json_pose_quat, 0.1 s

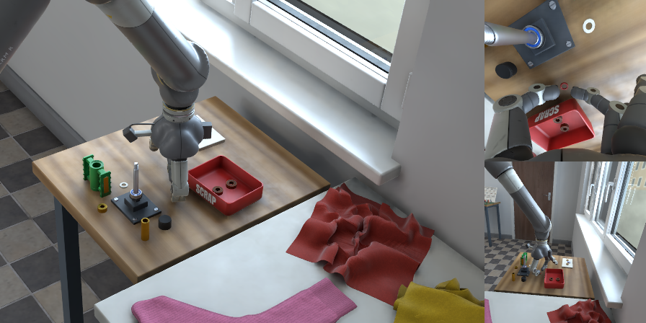R 592 -159 14, 0 0 -100, 82 58 0, 18, tips 0 -22 158, 30 124 157, 0 20 160, -30 122 159. Base. Camera -487 -713 1007, 74 29 -60, 42 -91 8
{"arm": {"position": [0.592, -0.159, 0.014], "rotation": [0.000, -0.460, -0.888, -0.001], "gripper": 0.018, "thumb": [0.000, -0.022, 0.158], "index": [0.030, 0.124, 0.157], "middle": [0.000, 0.020, 0.160], "ring": [-0.030, 0.122, 0.159]}, "base": [0.000, 0.000, 0.000]}

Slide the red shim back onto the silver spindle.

{"arm": {"position": [0.592, -0.158, 0.005], "rotation": [-0.001, -0.460, -0.888, -0.002], "gripper": 0.019, "middle": [0.000, 0.019, 0.160], "ring": [-0.030, 0.126, 0.156]}}
